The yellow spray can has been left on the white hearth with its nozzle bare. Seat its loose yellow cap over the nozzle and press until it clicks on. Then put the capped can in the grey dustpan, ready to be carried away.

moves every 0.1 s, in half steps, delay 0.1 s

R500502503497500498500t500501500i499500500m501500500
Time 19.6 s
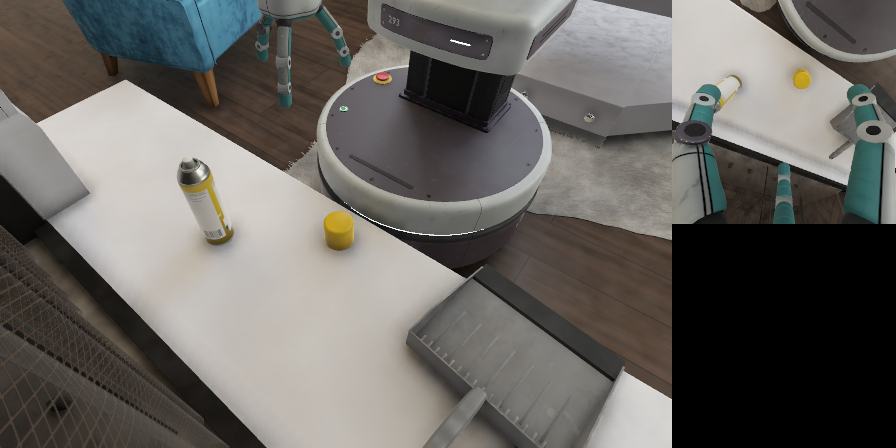C551 R487573378499600502578502437120t500431623i559534623m441534623e514471403

R503512500t500512500i490494500m510494500
R508528496497502498500
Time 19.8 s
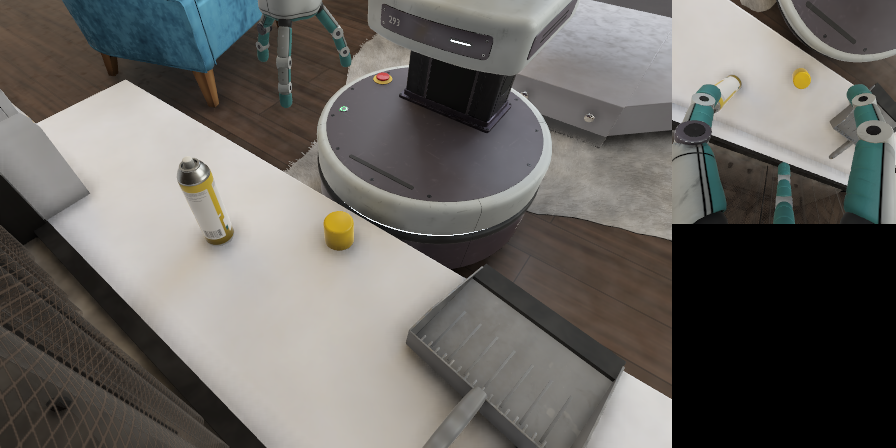C551 R487573378499600502578502437120t500432623i558534623m442534623e514471403

R513550490497506498500t500510499i491495499m509495499
R519568484497508498500t500507499i491495499m509495499
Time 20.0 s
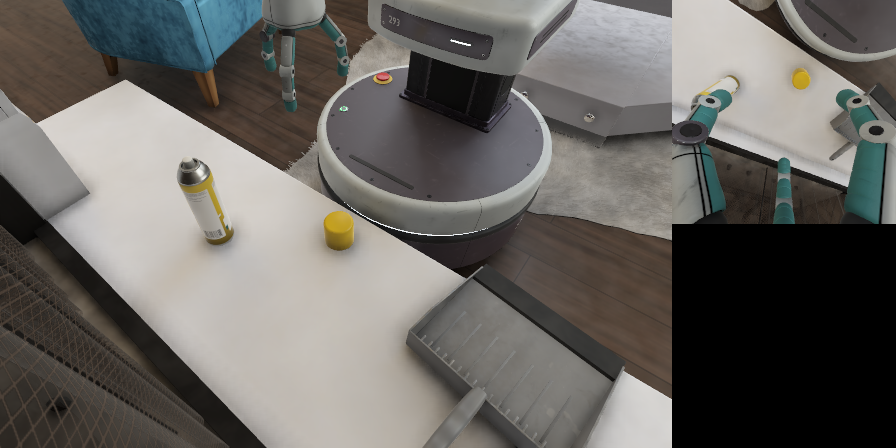C551 R488576377499600502577502436102t500442623i550529624m450529624e513472401

R523582480497508498500t500506500i490494500m510494500
R526588479497508498500t500505500i496497500m504497500
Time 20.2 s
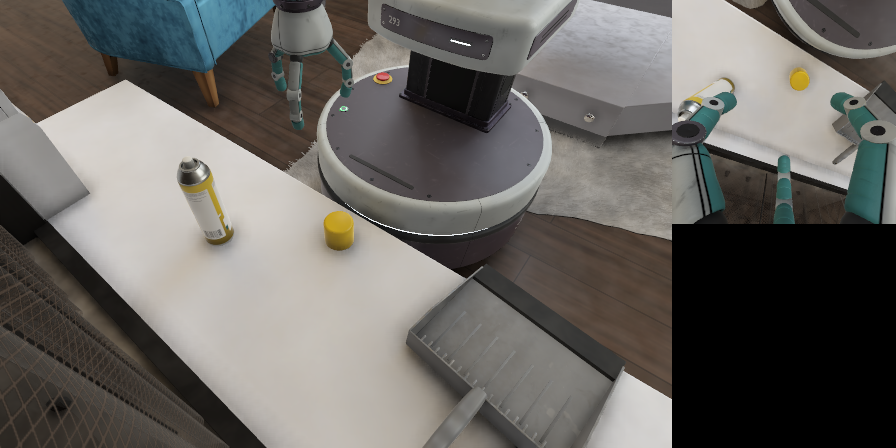C551 R490584375499600502575502434092t500447623i545526623m455526623e510475397

R526590479497510498500t500505500i495497500m505497500
R523590480497512498500t500506500
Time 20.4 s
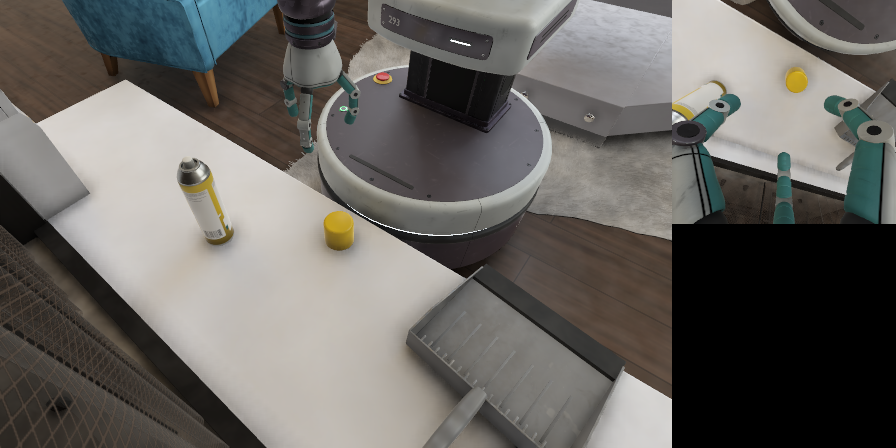C551 R493593372499600502573502431084t500450623i542524623m458524623e506481390

R520590483496512499500t500505501i487492499m513492499
R518592486496512499500t500502500i499499500m501499500
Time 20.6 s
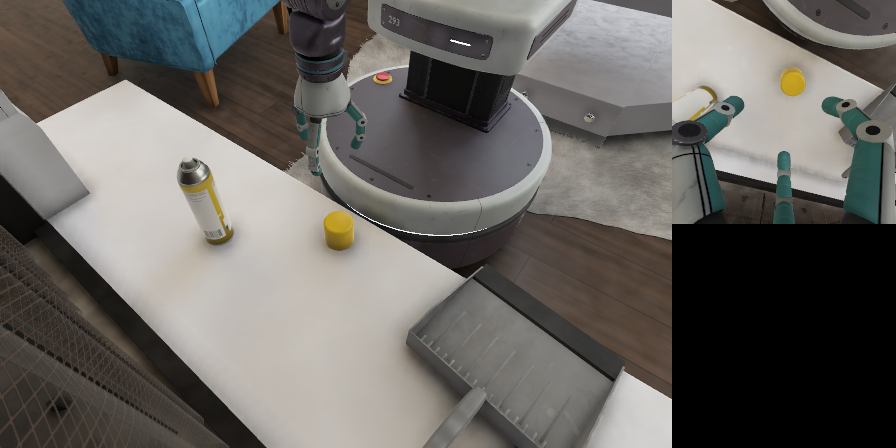C551 R495603370499600502569502428078t500453623i539523623m461523623e503488383

R516590489497514498500t500502500i497498500m503498500
R512586491497514498500i505503500m495503500
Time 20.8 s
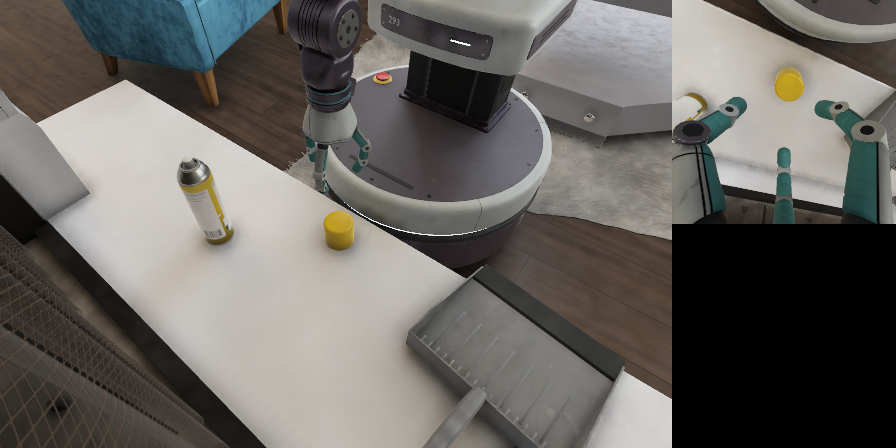C551 R497613368499600501566502425071t500455623i535520623m465520623e501496377

R509574494497514498500
R504560498497512498500
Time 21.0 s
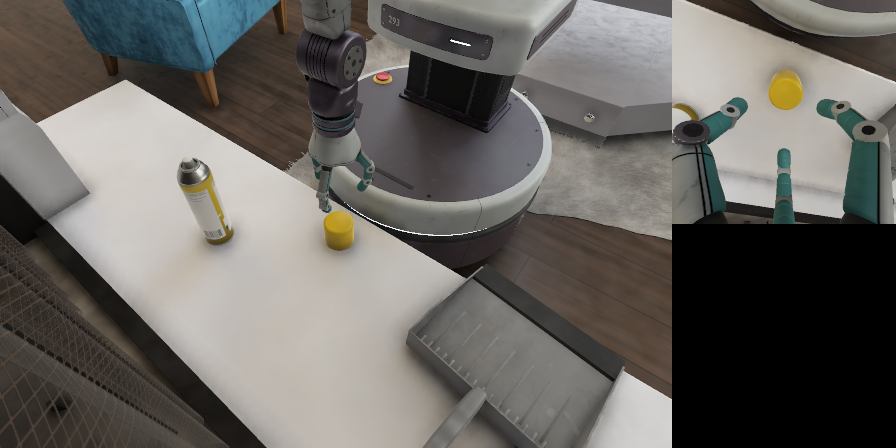C551 R499621367499600501562502422073t500456623i536521623m464521623e500505372

R501544498497508498500
R500530500497504498500
